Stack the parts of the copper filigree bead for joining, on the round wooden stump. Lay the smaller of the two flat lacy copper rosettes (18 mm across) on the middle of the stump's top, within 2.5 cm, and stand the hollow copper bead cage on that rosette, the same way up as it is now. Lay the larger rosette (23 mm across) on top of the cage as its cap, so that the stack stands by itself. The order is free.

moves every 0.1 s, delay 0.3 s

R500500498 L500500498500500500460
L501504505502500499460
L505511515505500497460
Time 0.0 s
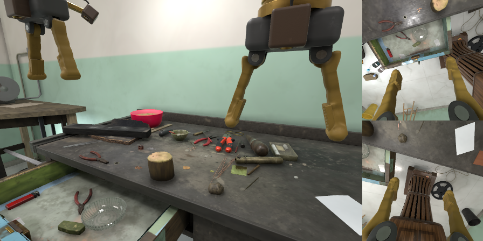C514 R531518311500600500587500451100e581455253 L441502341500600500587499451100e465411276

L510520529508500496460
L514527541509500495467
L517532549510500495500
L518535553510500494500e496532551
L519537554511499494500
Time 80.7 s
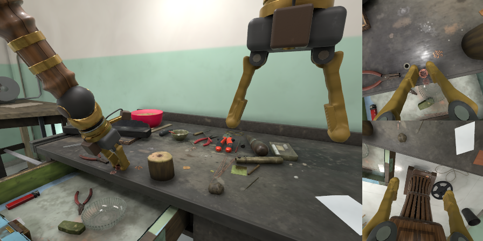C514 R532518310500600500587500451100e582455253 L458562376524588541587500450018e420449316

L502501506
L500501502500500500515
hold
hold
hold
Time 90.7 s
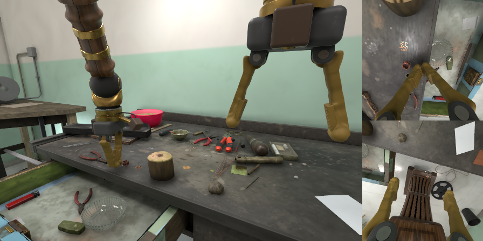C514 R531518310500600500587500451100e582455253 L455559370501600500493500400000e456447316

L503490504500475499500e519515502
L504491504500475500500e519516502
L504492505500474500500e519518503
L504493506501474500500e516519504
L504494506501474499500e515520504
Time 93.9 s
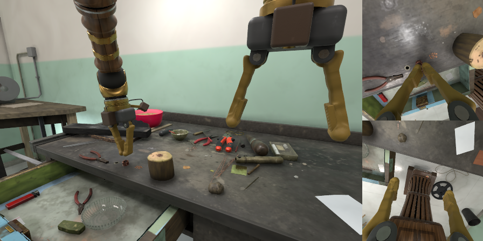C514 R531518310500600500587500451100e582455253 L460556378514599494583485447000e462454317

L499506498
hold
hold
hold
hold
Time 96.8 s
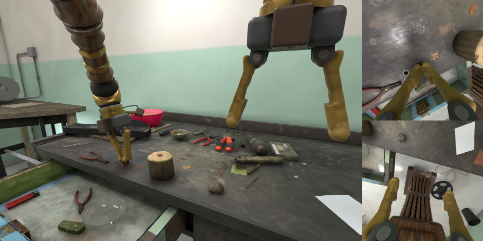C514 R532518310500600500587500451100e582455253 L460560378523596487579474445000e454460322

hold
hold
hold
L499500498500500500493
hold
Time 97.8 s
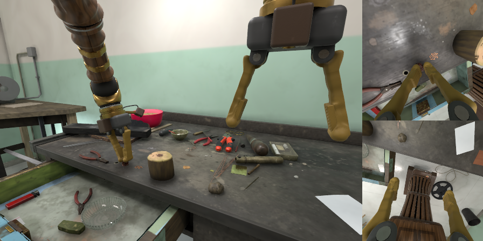C514 R531517310500600500587500451100e582455253 L460560378523597488579474445008e454460321

hold
hold
hold
hold
hold
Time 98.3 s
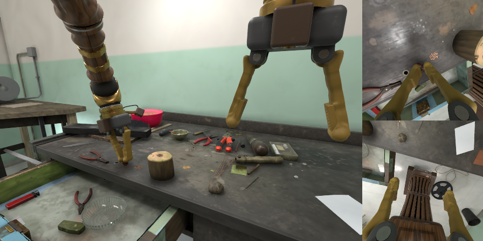C514 R531518310500600500587500451100e582455253 L460560378523597488579474445008e454460321

hold
L498498499
hold
L496497500
L496497500
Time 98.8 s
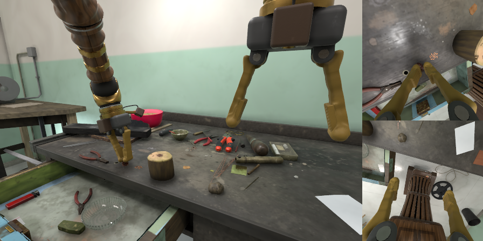C514 R531518310500600500587500451100e582455253 L460560378523597488579474445008e454460321

L495497500
L496497500
L495498501
L496498501
hold
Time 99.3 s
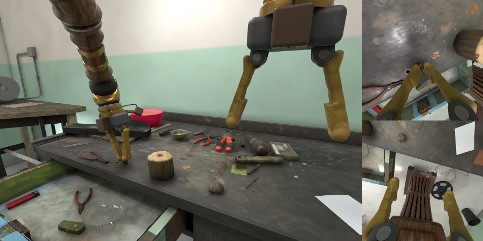C514 R531518310500600500587500451100e582455253 L458559379523597488579474445008e453460322

hold
hold
hold
hold
hold
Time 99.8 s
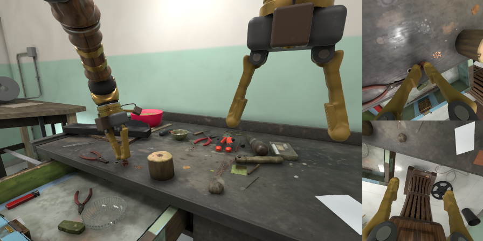C514 R532518310500600500587500451100e582455253 L458559380523597488579474445008e452461322

hold
hold
L499501497
L499503496
L499504496
L499503497
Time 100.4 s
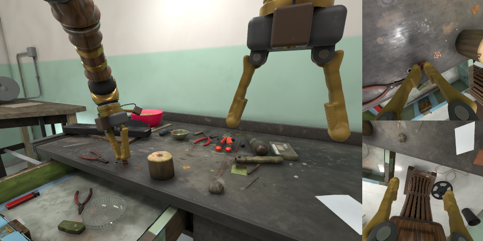C514 R531518310500600500587500451100e582455253 L458559380523597488579474445008e452461322

L498501498
L498500499
L497499499
L497499499
L498498499
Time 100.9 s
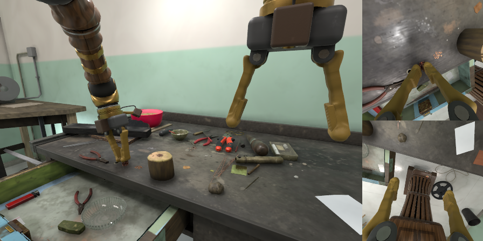C514 R532518310500600500587500451100e582455253 L457561379523597488579474445008e452462322

hold
hold
hold
hold
hold
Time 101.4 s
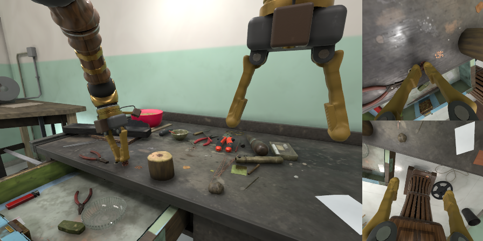C514 R532518310500600500587500451100e582455253 L457561380523597488579474445008e452462322

hold
hold
hold
L498499498
L498499499
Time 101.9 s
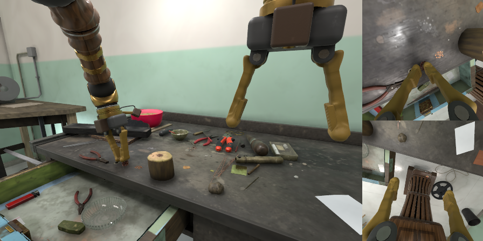C514 R531518310500600500587500451100e582455253 L457561380523597488579474445008e452462322

L497499499
L497499499500500500530
L498498498
L499497497
hold
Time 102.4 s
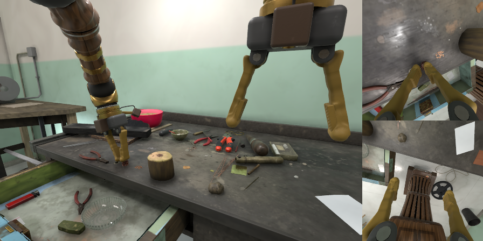C514 R531518310500600500587500451100e582455253 L456561380523597488579474445008e451463323

hold
hold
hold
hold
hold
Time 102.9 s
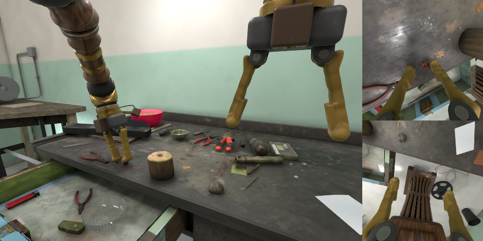C514 R531518310500600500587500451100e582455253 L456560380523597488579474445038e451463322

L501499499507499498500e506507501
L502499499513498497500
L503498499518497497500
L503498499520497497500
L503498499521497497500
L503498499521497497500
L502497499521497497500
L502497498521497497500
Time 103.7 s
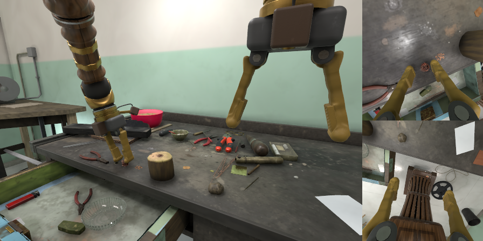C514 R532518310500600500587500451100e582455253 L457561380526596504580481443038e451455320

L501498497521497497500
L501498497520497497500
L500497497514498498500
hold
hold
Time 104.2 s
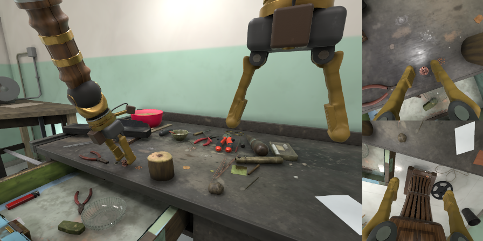C514 R532518310500600500587500451100e582455253 L459560381530589534581495442038e427448317

L498499498
L498499498501500500500
hold
hold
hold
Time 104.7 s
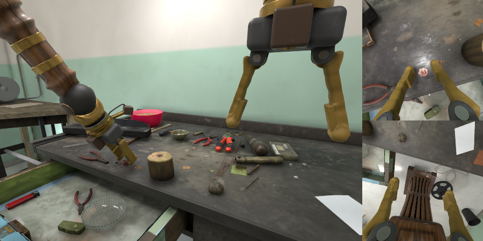C514 R531518310500600500587500451100e582455253 L460560381531585543582499443038e416451316

hold
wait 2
L497505498
L497509498
hold
hold
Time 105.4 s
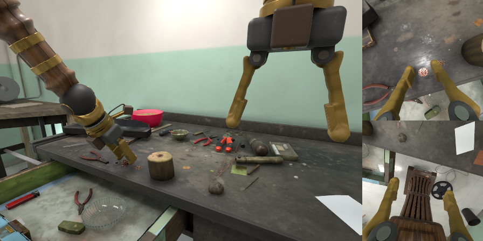C514 R532518310500600500587500451100e582455253 L460560381531585543582500443038e416452316

L498501497
hold
hold
L498500498500500500477
hold
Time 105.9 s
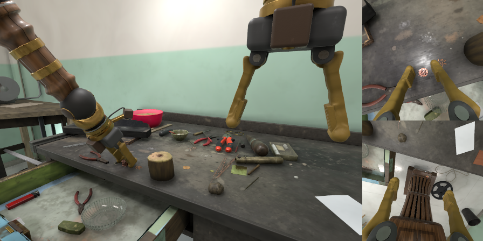C514 R531518310500600500587500451100e582455253 L460562381531585543582500443038e415454316

hold
hold
hold
L498499497500499501500
hold
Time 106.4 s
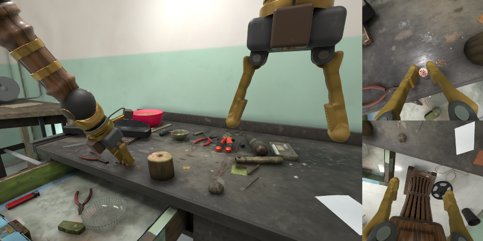C514 R532518310500600500587500451100e582455253 L460562381531585543582500443018e415454316

hold
hold
L498500498500500500500
hold
hold
hold
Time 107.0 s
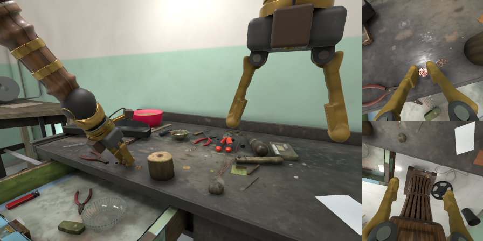C514 R531518310500600500587500451100e582455253 L460562381530585543582500443018e415454316

L500488496
L503475494
L512462487
L522456480
L532459473
L539465468
L545474465e538480496
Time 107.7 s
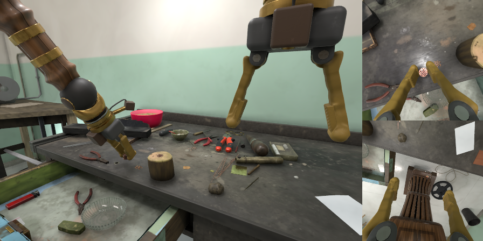C514 R532518310500600500587500451100e582455253 L463553378531585544582500443018e418445313

L548483465
L543493472
L535500480
L522503488
hold
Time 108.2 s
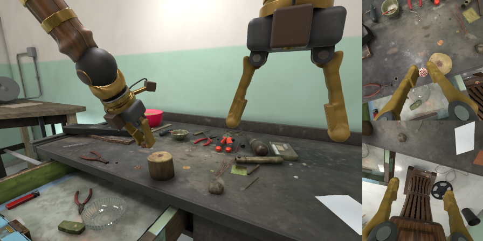C514 R531518310500600500587500451100e582455253 L479543367530585544582500443018e424436310

hold
hold
hold
hold
hold
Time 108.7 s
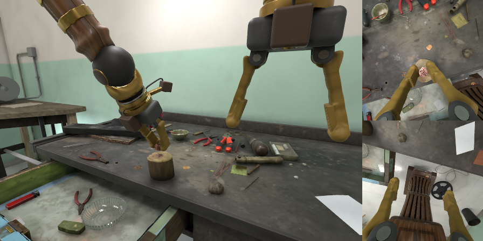C514 R531518310500600500587500451100e582455253 L487543364530585543582500443018e429436311

L497501498
hold
hold
hold
L498501498
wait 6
L499506499
L501511501
L501513501
